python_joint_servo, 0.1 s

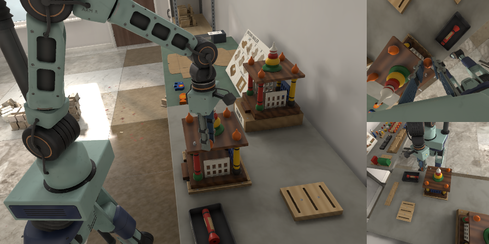R joints 11 16 32 114 -11 53 -134, 434 114 236, 1 -1 -100, -34 -94 0, 27. Torso joints 405. Base. Camera 471 -565 765, -13 82 -55, 99 9 -10
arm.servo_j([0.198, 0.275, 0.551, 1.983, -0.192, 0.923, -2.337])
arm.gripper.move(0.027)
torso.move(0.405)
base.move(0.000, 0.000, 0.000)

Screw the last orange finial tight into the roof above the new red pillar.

arm.servo_j([0.230, 0.203, 0.664, 2.090, -0.165, 0.894, -2.687])
arm.gripper.move(0.017)
